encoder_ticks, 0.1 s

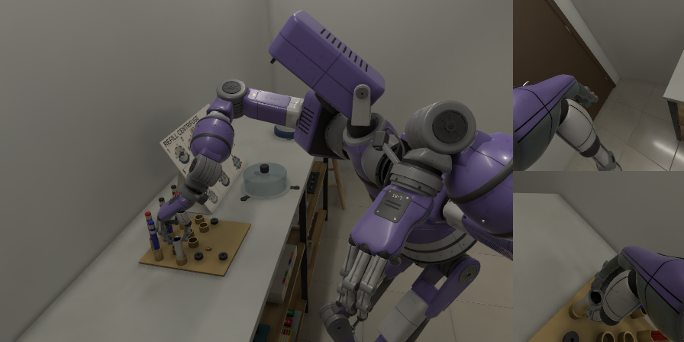R joints -40 140 58 110 57 -66 97, 571 -164 94, 0 0 -100, 96 -29 0, 27, tips 15 25 124, 23 67 125, 6 67 125, -10 40 66. L joints 138 97 -56 129 90 -109 49, 330 400 340, 0 0 -100, -92 -39 0, 96, tips 15 12 123, 21 -106 124, 4 -106 125, -13 -107 122. Torso joints 368. Base. Camera 585 753 731, -24 -86 -45, -95 31 -7
1590,3640,2707,3295,2701,1292,3156,27,15,25,124,23,67,125,6,67,125,-10,40,66,3617,3152,1411,3514,3075,813,2608,96,15,12,123,21,-106,124,4,-106,125,-13,-107,122,368,0,0,2048

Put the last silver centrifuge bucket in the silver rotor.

1590,3640,2707,3294,2701,1292,3156,11,15,27,124,23,63,125,6,64,125,-10,41,65,3617,3152,1411,3514,3075,813,2608,96,15,12,123,21,-106,124,4,-106,125,-13,-107,122,368,0,0,2048
